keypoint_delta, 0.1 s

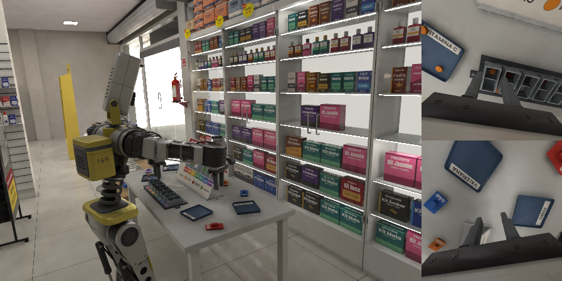R 15 489 1288, 0 100 0, -51 0 -86, 40. L -339 526 1602, 0 100 0, 49 0 -87, 40. Base. Camera 589, -1 20 98, 100 5 0

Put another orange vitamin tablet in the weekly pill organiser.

R500500500 L496500505 B500500500
